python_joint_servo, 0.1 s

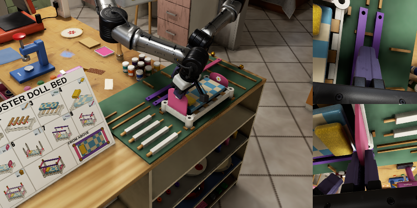R joints 79 25 -89 55 91 -99 22, 619 -240 143, -34 -5 -94, 14 -99 0, 5. L joints 75 7 -97 80 96 -46 -13, 494 -156 121, -9 -60 -79, -97 -12 21, 0. Torso joints 411. Base. Camera 1293 -849 817, -63 46 -63, 59 81 1
right.servo_j([1.372, 0.445, -1.555, 0.968, 1.596, -1.734, 0.389])
right.gripper.move(0.005)
left.servo_j([1.304, 0.121, -1.691, 1.401, 1.673, -0.794, -0.226])
left.gripper.move(0.000)
torso.move(0.411)
base.move(0.000, 0.000, 0.000)

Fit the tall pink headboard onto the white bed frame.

right.servo_j([1.369, 0.443, -1.556, 0.964, 1.594, -1.731, 0.387])
right.gripper.move(0.000)
